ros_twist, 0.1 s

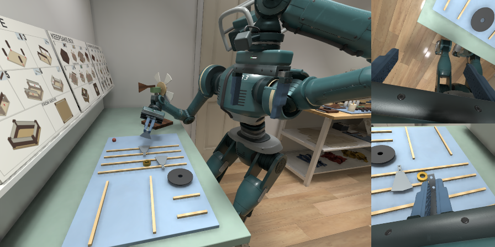R 458 -151 906, 51 73 -45, 86 -41 31, 10. L 331 301 1116, 0 -1 -100, 0 -100 1, 110. Base. Camera 665 569 1209, -46 -82 -34, -88 48 4

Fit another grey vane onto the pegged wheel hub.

right_twist: {linear: {x: -0.236, y: -0.120, z: 0.057}, angular: {x: 0.45, y: -0.74, z: -0.13}}
right_gripper: {position: 0.000}
left_twist: {linear: {x: 0.000, y: 0.000, z: 0.000}, angular: {x: 0.00, y: 0.00, z: 0.00}}
left_gripper: {position: 0.110}
cmd_vel: {linear: {x: 0.000, y: 0.000}, angular: {z: 0.00}}
